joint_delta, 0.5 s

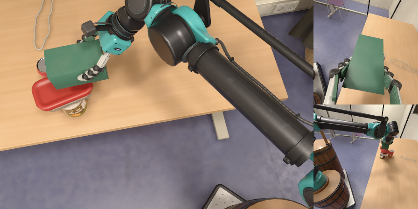R joints -72 28 100 42 73 -71, 289 744 283, -53 47 -71, 68 74 -1, 74. Camera 77 359 1026, 28 21 -94, 57 -82 -1

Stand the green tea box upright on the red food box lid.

R466613481521557440495
